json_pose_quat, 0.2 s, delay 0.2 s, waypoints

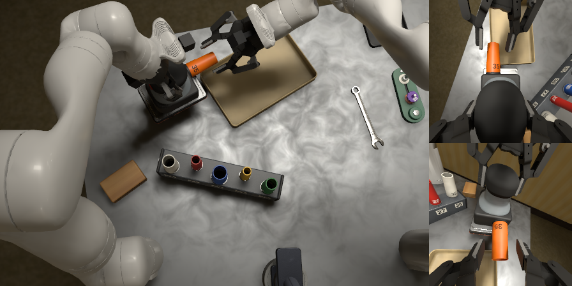R 505 148 158, -21 78 -59, 85 44 28, 53. L 441 252 199, 12 -23 -97, -89 -46 0, 64. Camera 106 165 1092, 21 -1 -98, -3 -100 0
{"right": {"position": [0.505, 0.148, 0.158], "rotation": [0.304, -0.408, -0.792, -0.336], "gripper": 0.053}, "left": {"position": [0.441, 0.252, 0.199], "rotation": [0.068, 0.848, -0.513, 0.113], "gripper": 0.064}}

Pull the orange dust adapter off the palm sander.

{"right": {"position": [0.497, 0.172, 0.138], "rotation": [0.305, -0.408, -0.792, -0.336]}, "left": {"position": [0.441, 0.252, 0.202], "gripper": 0.054}}
